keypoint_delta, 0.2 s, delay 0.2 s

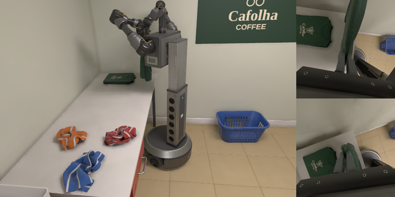R -31 528 2316, 4 94 34, 97 4 -22, 7. L -79 529 2109, 5 94 34, 97 3 -22, 7. Base. Camera 1723, -2 46 89, 100 4 0

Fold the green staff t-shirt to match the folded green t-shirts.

R480526503502500499493500501 L480525504494501500503501498 B500500500
